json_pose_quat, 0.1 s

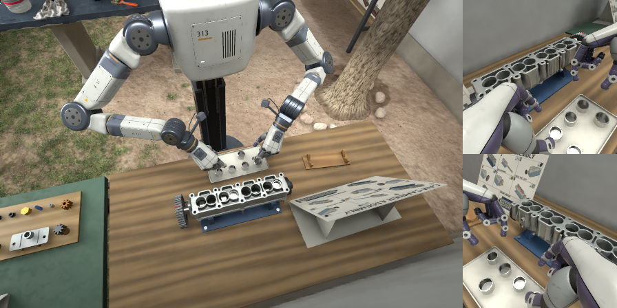R 366 -74 140, -16 47 -87, 95 32 0, 30, tips 15 16 124, 15 77 125, 6 44 74, -10 40 66, -22 39 60. L 372 72 138, -21 -45 -87, -91 42 0, 29, tips 15 -16 124, 15 -78 125, 6 -43 74, -10 -40 66, -21 -39 59. Base. Camera 787 -171 950, -46 16 -87, 31 95 1
{"right": {"position": [0.366, -0.074, 0.140], "rotation": [0.209, -0.562, -0.786, -0.150], "gripper": 0.030, "thumb": [0.015, 0.016, 0.124], "index": [0.015, 0.077, 0.125], "middle": [0.006, 0.044, 0.074], "ring": [-0.010, 0.040, 0.066], "little": [-0.022, 0.039, 0.060]}, "left": {"position": [0.372, 0.072, 0.138], "rotation": [0.217, 0.520, -0.814, 0.141], "gripper": 0.029, "thumb": [0.015, -0.016, 0.124], "index": [0.015, -0.078, 0.125], "middle": [0.006, -0.043, 0.074], "ring": [-0.010, -0.040, 0.066], "little": [-0.021, -0.039, 0.059]}, "base": [0.000, 0.000, 0.000]}

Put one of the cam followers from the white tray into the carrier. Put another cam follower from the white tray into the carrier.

{"right": {"position": [0.328, -0.080, 0.107], "rotation": [0.209, -0.558, -0.789, -0.149], "middle": [0.006, 0.043, 0.073]}, "left": {"position": [0.334, 0.053, 0.106], "rotation": [0.218, 0.523, -0.812, 0.140]}}
